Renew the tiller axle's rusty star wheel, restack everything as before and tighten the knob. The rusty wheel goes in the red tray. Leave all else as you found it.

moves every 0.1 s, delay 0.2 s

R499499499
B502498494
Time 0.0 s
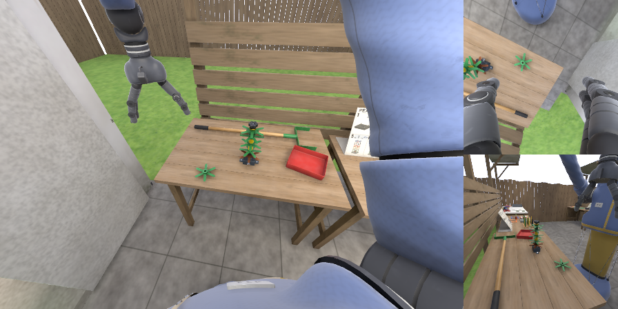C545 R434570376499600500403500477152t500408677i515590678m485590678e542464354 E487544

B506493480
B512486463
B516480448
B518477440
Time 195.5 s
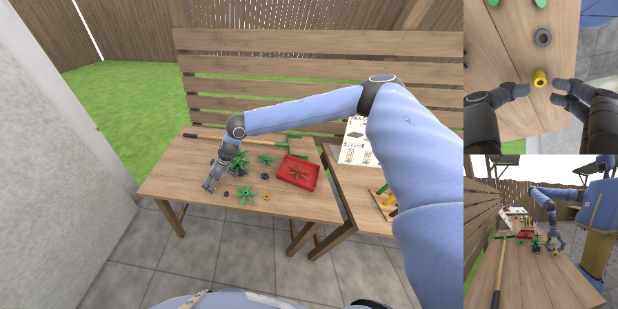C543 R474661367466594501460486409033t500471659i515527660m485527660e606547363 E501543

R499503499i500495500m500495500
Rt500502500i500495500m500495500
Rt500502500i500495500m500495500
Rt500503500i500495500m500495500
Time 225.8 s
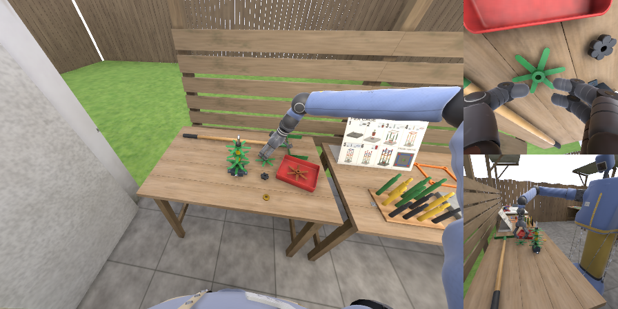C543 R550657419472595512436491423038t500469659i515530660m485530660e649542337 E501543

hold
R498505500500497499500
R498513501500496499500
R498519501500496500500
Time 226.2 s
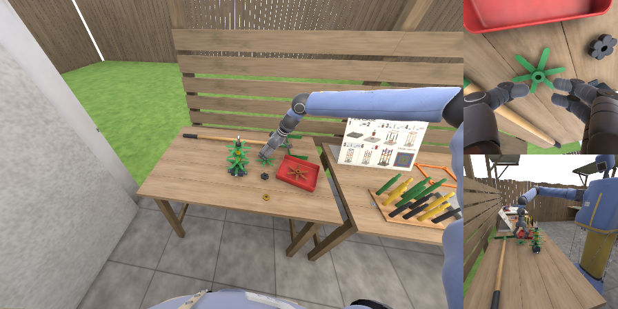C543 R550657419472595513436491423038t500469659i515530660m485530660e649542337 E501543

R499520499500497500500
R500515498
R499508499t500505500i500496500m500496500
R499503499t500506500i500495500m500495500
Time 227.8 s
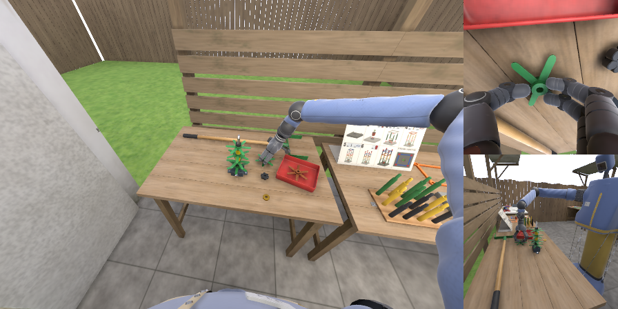C543 R549667419472595511441492420023t500471658i515518660m485516661e647547339 E501543

Rt500515495i500489495m500491494
Rt500514494i500489495m500489494
Rt500515494i500487494m500487493
hold
R500496499
R499491499e501495499
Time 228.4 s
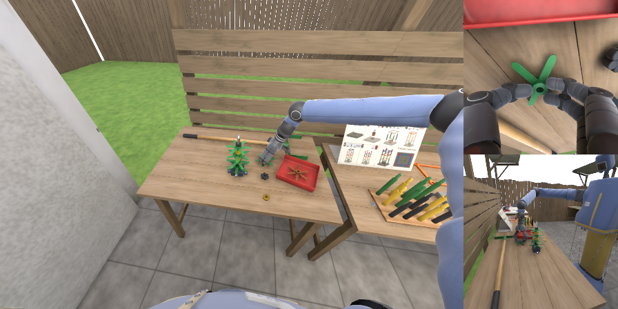C543 R549667419472595511441492420019t500475658i515518660m485515661e647547339 E501543

R499480499t500513494i500488494m500488493e501489498
R498469499500499500500t500510495i500490495m500489494e502484497
R496456497500498500500t500512494i500489494m500488493e502479496
R492448495500497500500t500513494i500487494m500487493e501476496
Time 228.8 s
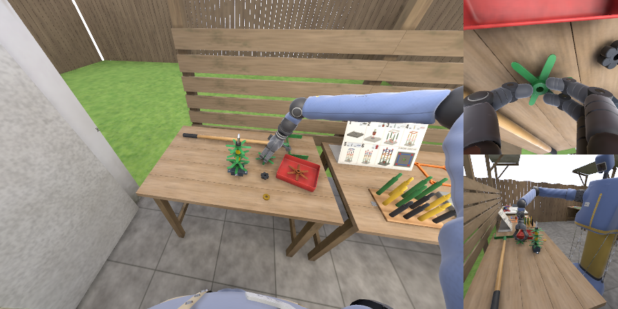C543 R549661419472595511441492420019t500475658i515518660m485515661e647544338 E501543

R488444493500496500500t500514493i500487493m500487492e498473497
R485443491500496500500
R482443490500496499500
R479444489499496499500
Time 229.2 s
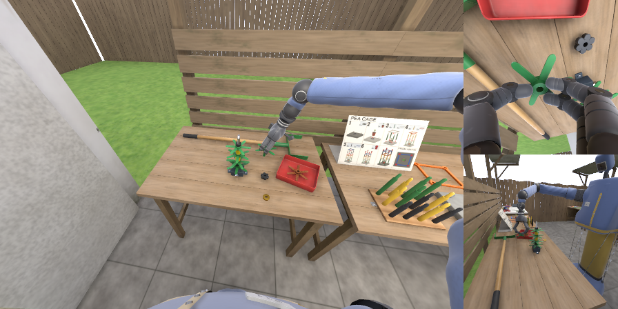C543 R547644417471595510444492418018t500475659i515517661m485515661e648534336 E501543

R476446487499496500500e490473501
R474448486500497500500e489473501
R471450484500497500500e486475503
R467452483499496500500e485476504
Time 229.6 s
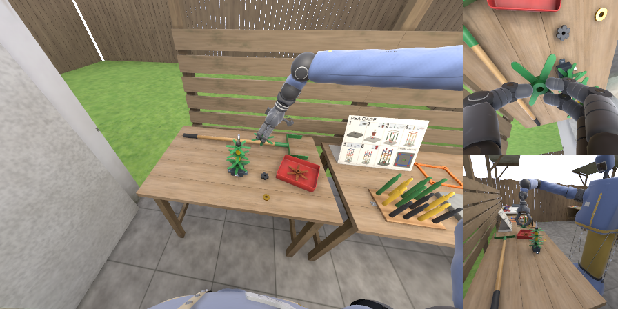C543 R539621413471595509448492415018t500475659i515517661m485515661e646522335 E501543

R464457482499496500500e482478506
R461462480500496500500e480480507
R457470478500496500500e478484510
R456481478499496500500e477489512
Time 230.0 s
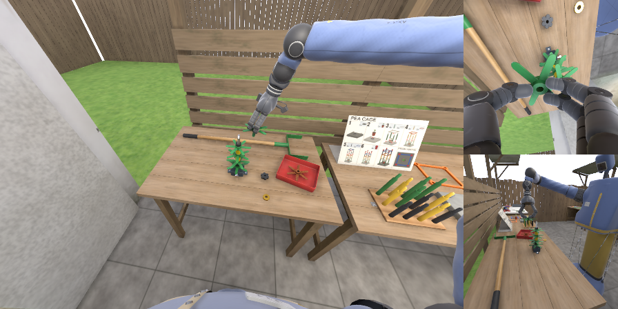C543 R524599405471595507453492412018t500475659i515517661m485515661e639511337 E501543

R464496482499495500500
R475508487500495500500
R487512493
R495509497500499501500
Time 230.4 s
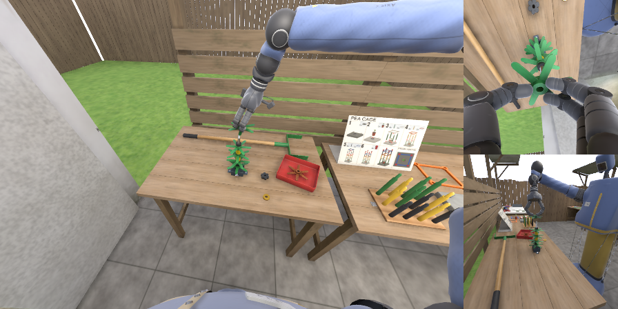C543 R508594397471596505459492409018t500475659i515517661m485515661e630505341 E501543

R499504498
hold
hold
hold
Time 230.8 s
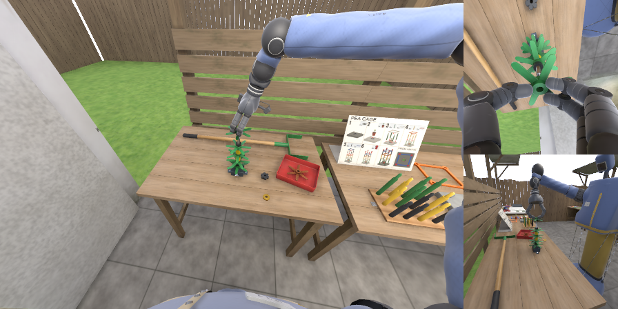C543 R506598395470595504461492408018t500475659i515517661m485515661e628507343 E501543

R499499500
R499501500499501500500
R500503499499502501500
R500504499
R500504499
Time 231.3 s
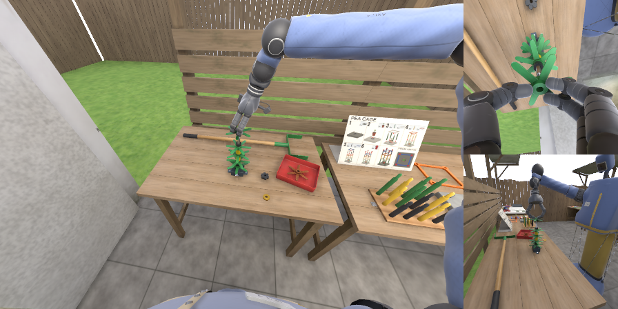C543 R506599396470595504460491409018t500475659i515517661m485515661e628508343 E501543

R499504499
R498504499
R498504499
R499504498
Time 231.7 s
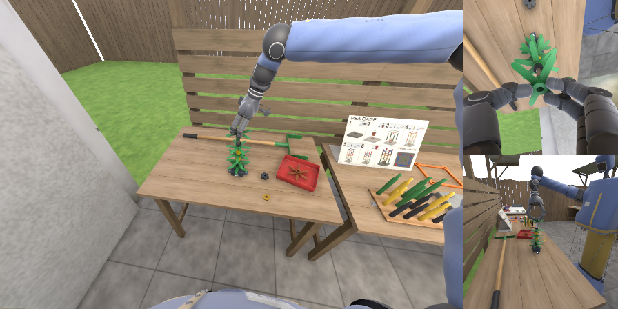C543 R506601396469595504459490409018t500475659i515517661m485515661e629510343 E501543

R500504498
R499504499
R499504499
R499503499499500500500
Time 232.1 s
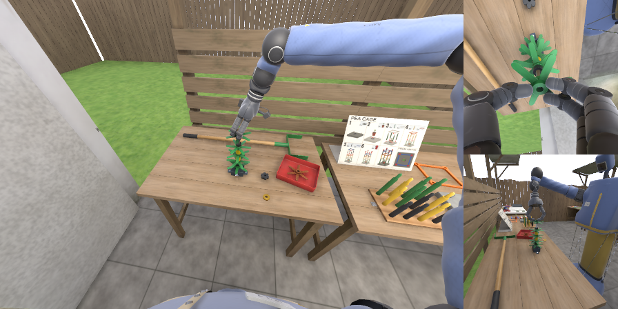C543 R506604396469595504459490409018t500475659i515517661m485515661e630511344 E501543

R499500499
hold
hold
R499502499
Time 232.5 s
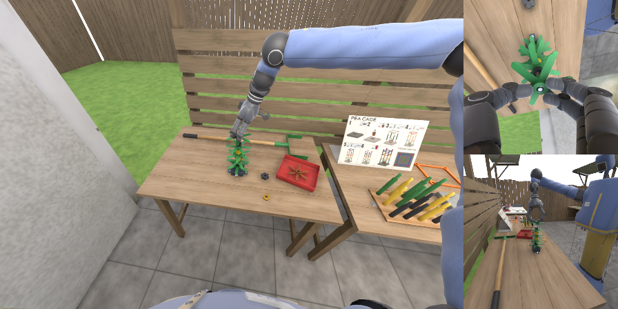C543 R506605396469595503459489409018t500475658i515517661m485515661e629513344 E501543

R499507499e500503501
R499512499
R499513499
R499510499
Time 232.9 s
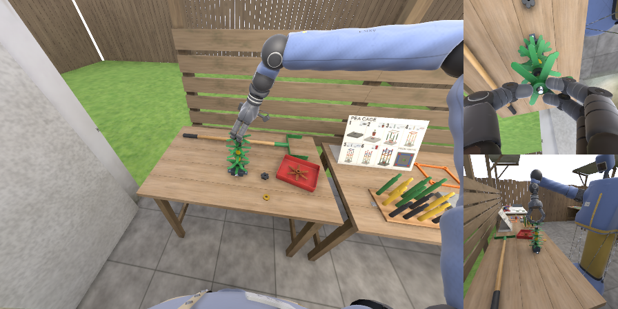C543 R506607396469595503459489409018t500475658i515517661m485515661e629513345 E501543

R499506499t500510495i500490495m500491495
R499502498t500504498i500496498m500497498
R499501499t500499500i500501500m500501500
Rt500498500i500502500m500502500
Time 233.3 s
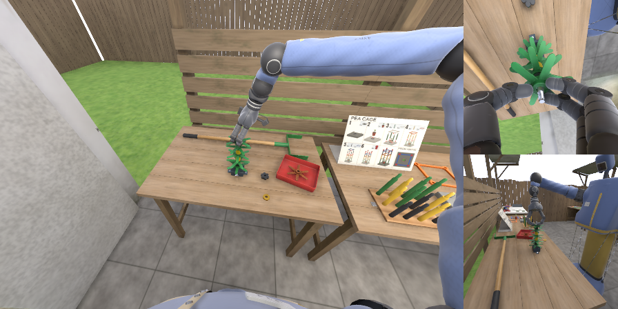C543 R506612396469595503459489409018t500475658i515517661m485515661e629516346 E501543

R499500499t500496500i500504500m500504500
Rt500495500i500505500m500505500
Rt500489501i500513500m500515499
Rt500489501i500514500m500512499
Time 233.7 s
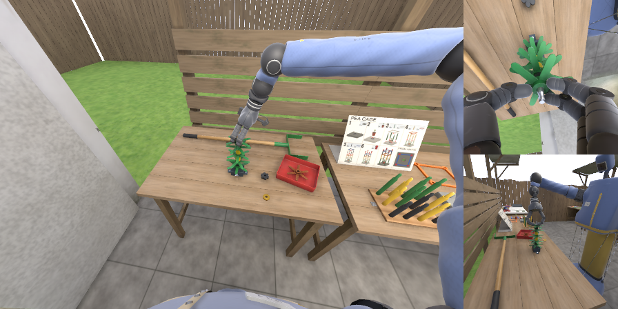C543 R506612396469595503459490409022t500473658i515519660m485517661e629516346 E501543

Rt500490502i500513500
Ri500509500
Rt500502501i500500501
R499498499t500502502i500498500
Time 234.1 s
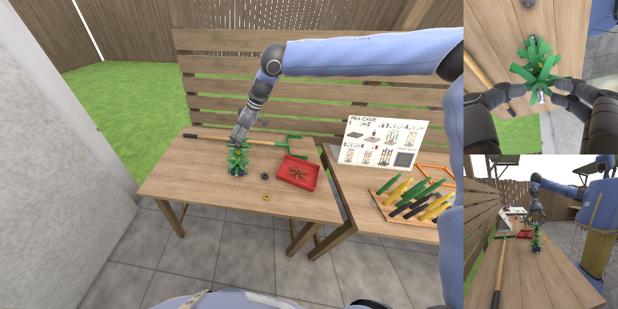C543 R506612396469595503459490409045t500464658i515533660m485529660e629516346 E501543

R501492498t500505501i500494499m500498499
R504485495500501499500t500506499i500493498m500496498
R509479492500502498500t500501499i500500501m500502500
R514480487499503496500i500502501m500504501
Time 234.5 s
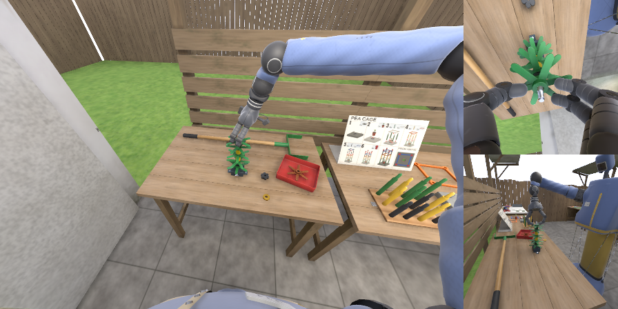C543 R507610395469595503459490409041t500466659i515531660m485529660e630515345 E501543

R519489482498504495500e510488489
R522500478498504495500
R525510476498504495500
R525519473498505495500
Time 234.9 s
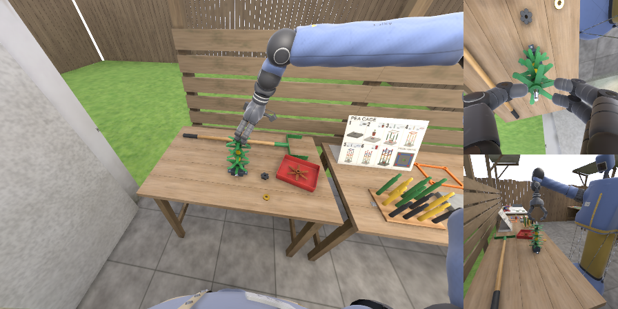C543 R514605390474597503454491412042t500467658i515531660m485532660e633510341 E501543

R524529471497505494500
R523538470497505494500e511514497
R520542470497505494500
R518544469498505494500
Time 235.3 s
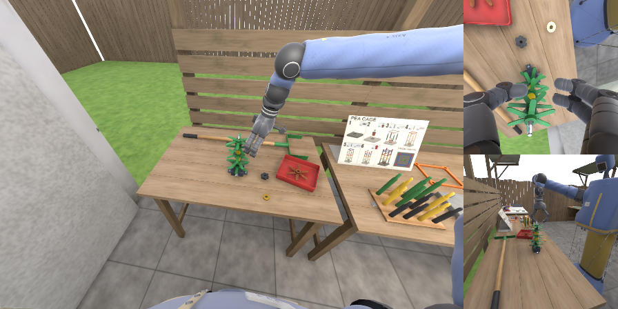C543 R525615379482598502447492415043t500466658i515532660m485532660e639512338 E501543

R518545470498504494500
R517545471498504495500e507523502
R516545472498504496500e507523501
R515544473498504496500e503526503
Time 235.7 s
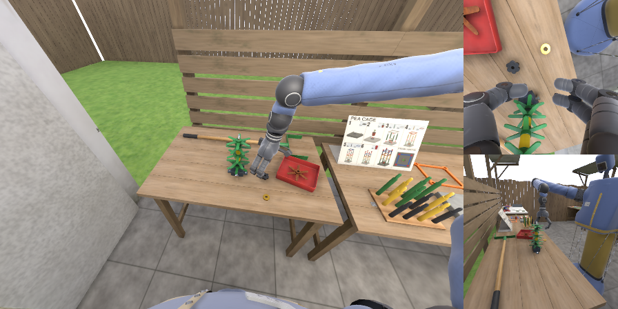C543 R533632368489599500441494419043t500466658i515532660m485532660e642521338 E501543

R513542477499504495500e502525505
R510538483499503496500e498523506
R505527490499502497500
R501515496499502498500
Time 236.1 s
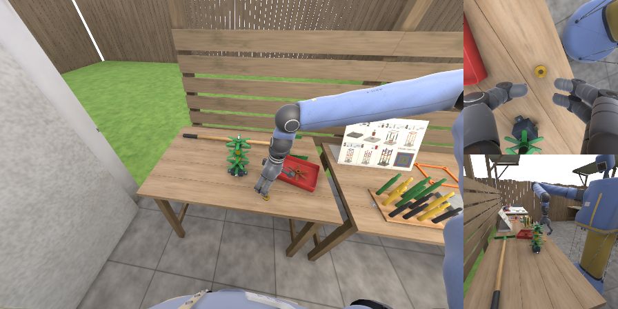C543 R540654356496600498436496423043t500466658i515532660m485532660e643530340 E501543

R499506499
R499500499
hold
hold
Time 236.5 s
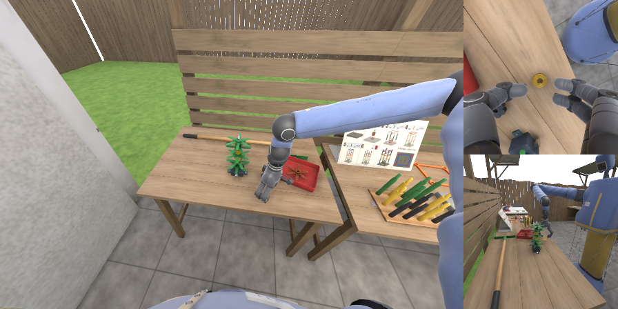C543 R541660355498600497434496425043t500466658i515532660m485532660e642535342 E501543

R499505499
R499512500
R499518499
R500520499t500506500i500496500m500496500
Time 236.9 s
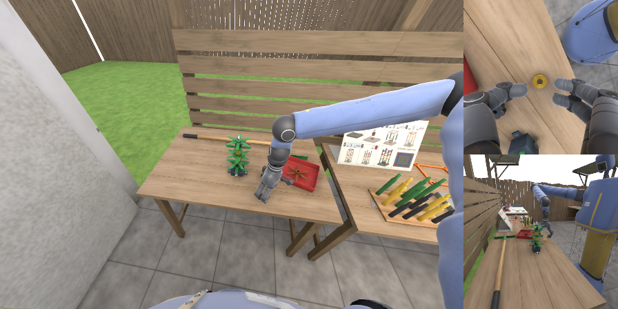C543 R541661355498600497434496425043t500466658i515532660m485532660e642536342 E501543

R500516499i500495500m500495500
R499509499t500506500i500495500m500495500
R499503499i500495500m500495500
R499500499t500502500i500495500m500495500
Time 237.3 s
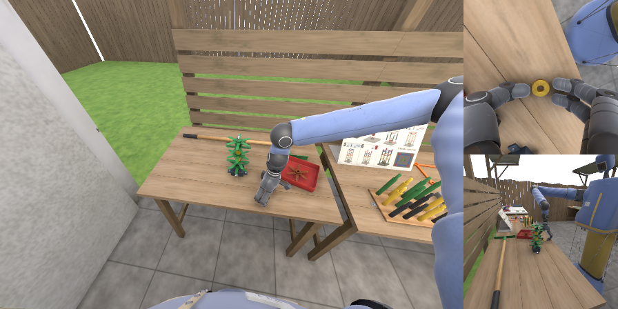C543 R541670355498600497434496425034t500471658i515528660m485529660e641542343 E501543

Rt500502500i500495500m500495500
Rt500502500i500495500m500495500
Rt500503500i500495500m500495500
Rt500503500i500495500m500495500
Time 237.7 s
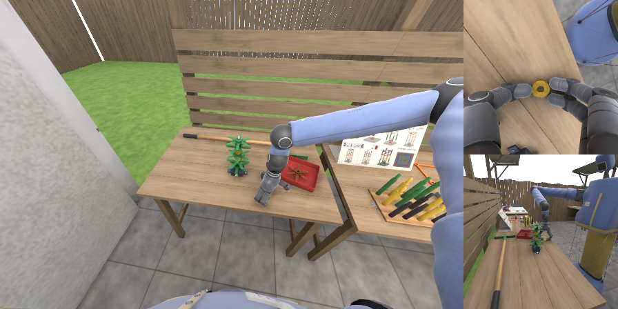C543 R541670355498600497434496425026t500474659i515523660m485523660e641543344 E501543

Rt500504500i500495500m500495500
Rt500500499i500499500m500499500
Rt500503498i500498498m500498498
Rt500505497i500496497m500495497
Rt500507497i500495497m500494497
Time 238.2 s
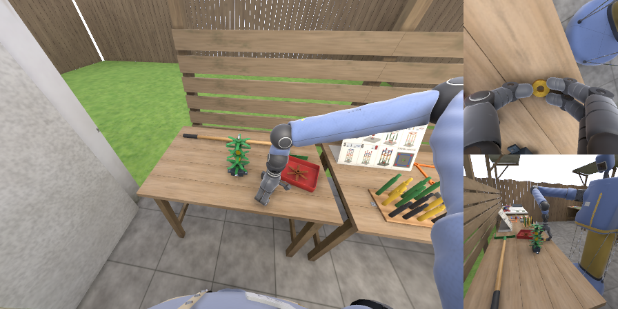C543 R541670355498600497434496425021t500475659i515519661m485520661e641543344 E501543

Rm500494497
R499498499t500508497i500493497m500493497
R499495499
R499490499e501492498
R499481500500499500500
R498470501
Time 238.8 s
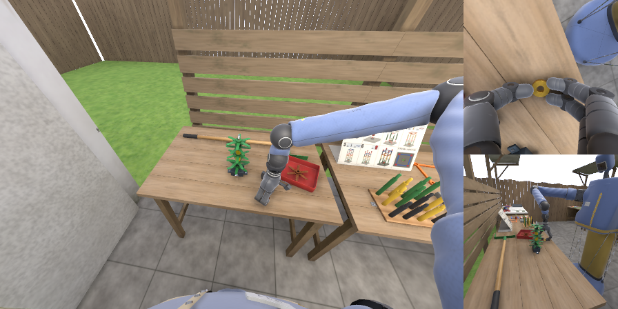C543 R541670355498600497434496425021t500476658i515519660m485520661e641542343 E501543

R493460506500498500500
R488452513500496499500e493468500
R483449518500496499500e489466502
R481449521500497499500e486469503
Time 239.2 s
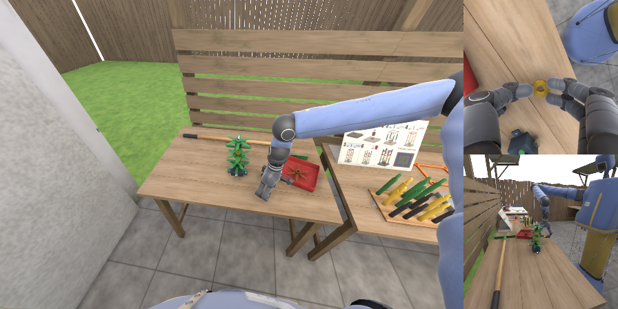C543 R540658356497600497435496424021t500476659i515519660m485520661e641535342 E501543

R481450522500497500500e485470502
R481450522500497500500e483470502
R480449522500497500500e483470501
R479450522500497500500e482473502
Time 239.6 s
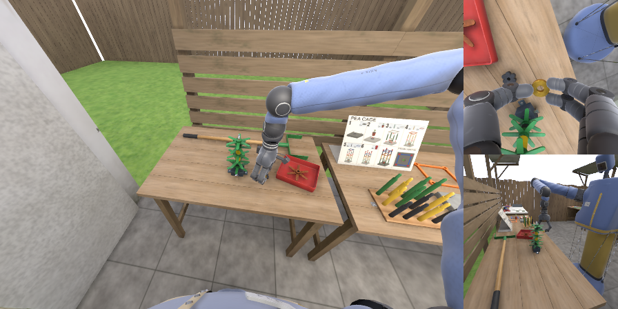C543 R534640363498600497439497421021t500476659i515519660m485520661e635520343 E501543

R479451523500497500500e480473502
R478452525500497500500e477470502
R476455526500497500500e470456497
R474458528500497500500e460442492
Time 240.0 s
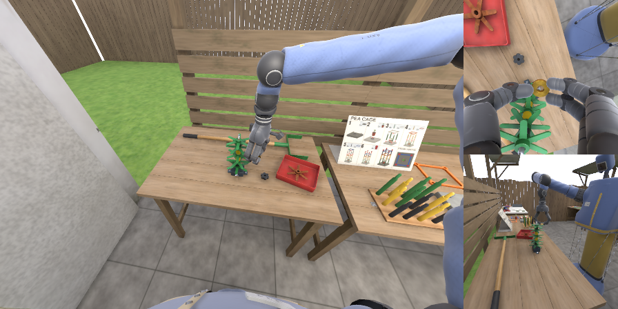C543 R525616374498600497443496418021t500476659i515519660m485520661e627507344 E501543

R471466532501496500500e452442492
R470476534501496500500e454463500
R475494527501496500500
R483508519501496500500
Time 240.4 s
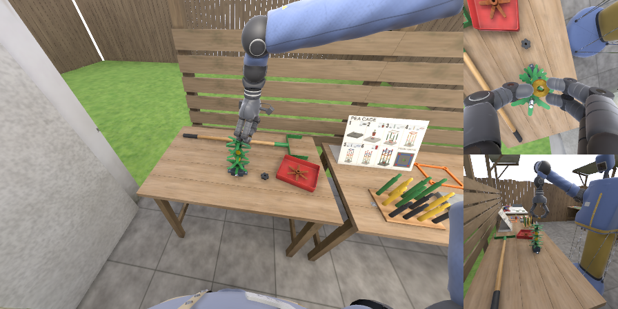C543 R514599387498600497448496415021t500476659i515519660m485520661e610485342 E501543

R492513510
R497510503
R499505498
hold
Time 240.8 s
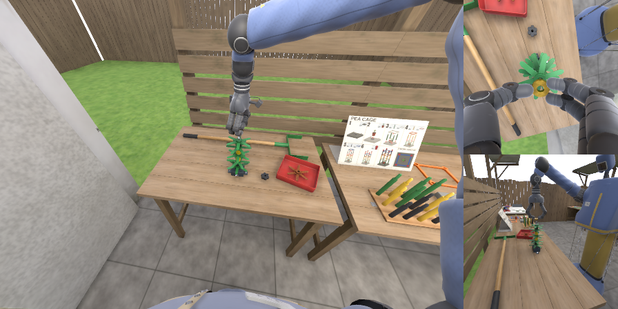C543 R507600396499600497452496412021t500476659i515519660m485520661e600483345 E501543

hold
hold
hold
R499501499
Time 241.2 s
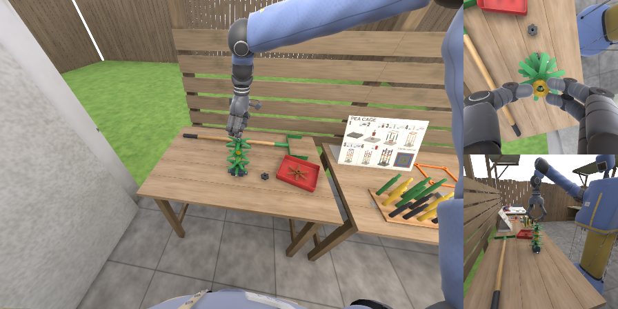C543 R507602396498600497452497412021t500476659i515519660m485520661e600484346 E501543

R498503498
R498505498
R498505499
R499505499
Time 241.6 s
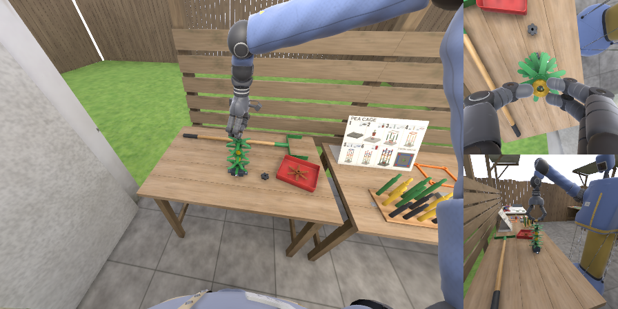C543 R507603396498600497452497412021t500476659i515519660m485520661e600485346 E501543

R499504499
R499504499
R499504499
R499504499
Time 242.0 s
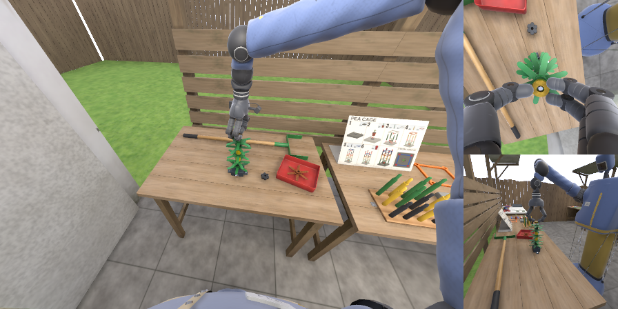C543 R507605396498600497452497412021t500476659i515519660m485520661e600486347 E501543

R499504499
R499504499
R499503499
hold
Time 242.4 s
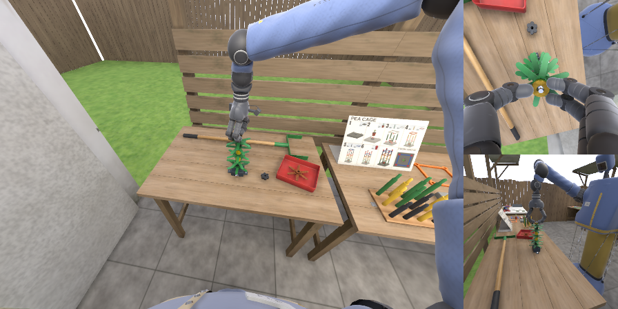C543 R507608396498600497452497412021t500476659i515519660m485520661e600488348 E501543

hold
hold
R499501499
R499504498t500506497i500495498m500494497e497501501
R499504498500499499500t500502499i500498499m500498499e497501501
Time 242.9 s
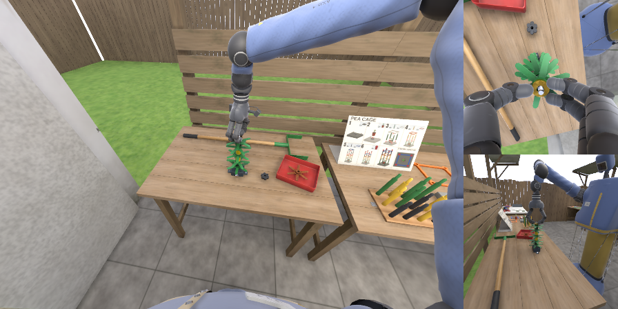C543 R507609396498600497452497412021t500476659i515519660m485520661e600488348 E501543

Rt500499500i500501500m500501500
R499501499500500500500t500497501i500502500m500502500
Rt500496501i500504500m500504500
Rt500495501i500505500m500505500
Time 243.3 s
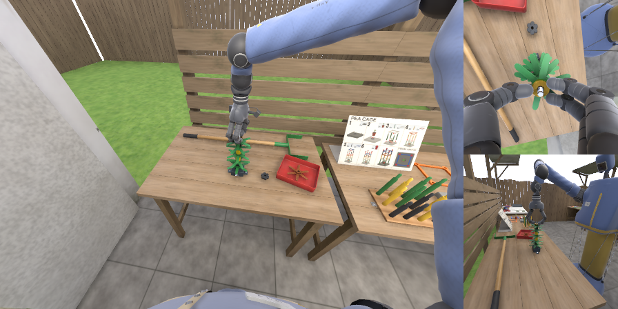C543 R507610396499600498453497412021t500476658i515519660m485520661e599488348 E501543

Rt500491500i500512500m500511500
Rt500493500i500510500
Rt500496500
R499498499t500496501i500507502m500506502
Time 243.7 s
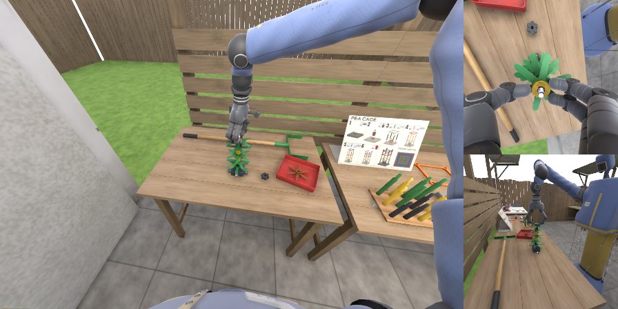C543 R507610396499600497452497412029t500471659i515523660m485524661e599488348 E501543

R499493499t500496503i500506503m500505503
R500487498500499500500t500497502
R506482496500496500500
R513481493500492500500
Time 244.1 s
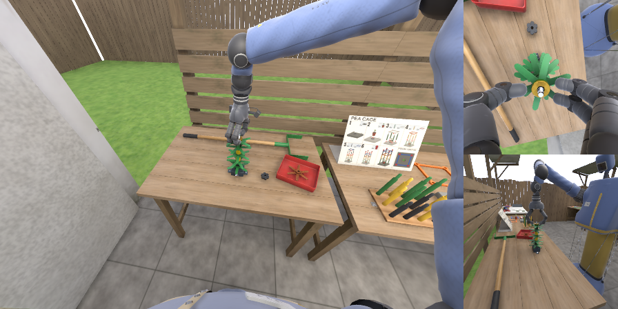C543 R507609395499600497452497412048t500464660i515535662m485535662e599488348 E501543

R521487489501490500500
R526497487501490500500e522495487
R530507486500490499500
R530515486500490499500
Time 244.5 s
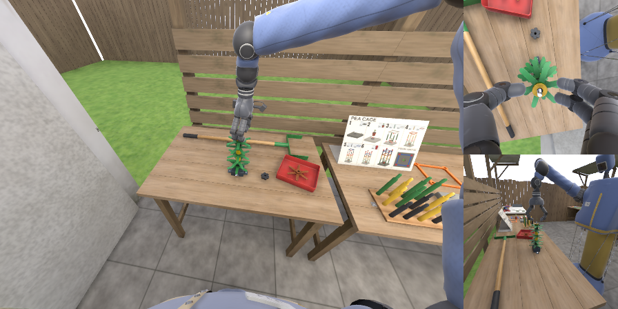C543 R511603394499600498460497409051t500462661i515537663m485536664e605484343 E501543

R529526488500489500500
R529534489500488500500
R526542492500488500500e519521502
R522546494501489500500e514522505
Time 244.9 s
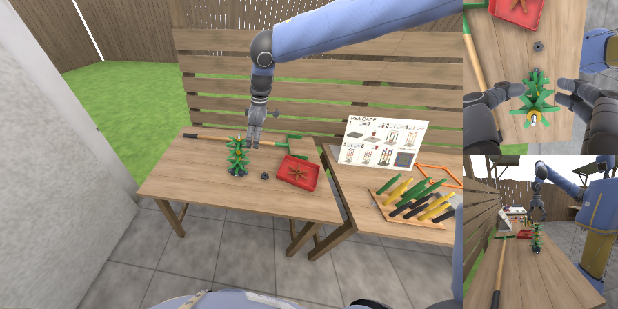C543 R525609388499600498476498403051t500462661i515537663m485536664e616486340 E501543

R519547497501489500500
R518548498501489500500
R517549499501489499500
R515549499501489499500
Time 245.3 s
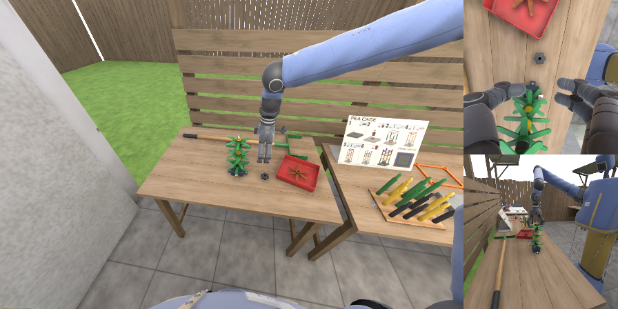C543 R535629386499600499493499400051t500462661i515537663m485536664e622495341 E501543

R512545499501490500500e512539509
R509540499501491500500e513541508
R505529499501494500500e507529506
R501518499501496500500e502515504
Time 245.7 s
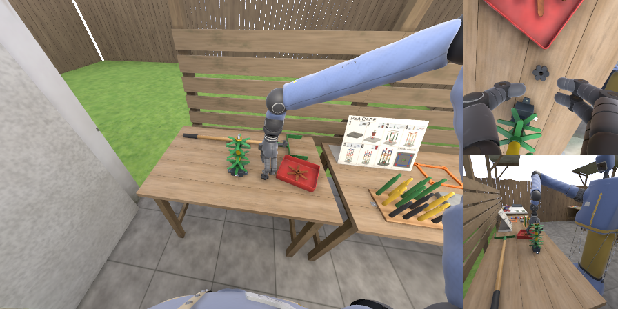C543 R542650386500600499509499400051t500462661i515537663m485536664e626509345 E501543

R499507499
hold
hold
hold
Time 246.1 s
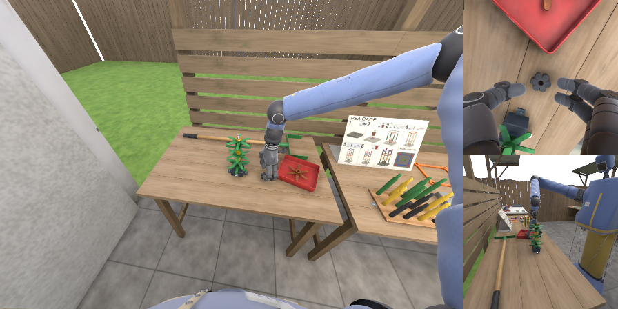C543 R544660386500600500516500401051t500462661i515537663m485536664e627517347 E501543

hold
R499500500500503500500
R499503500500505500500
R500507499500509500500
R499511499500511500500
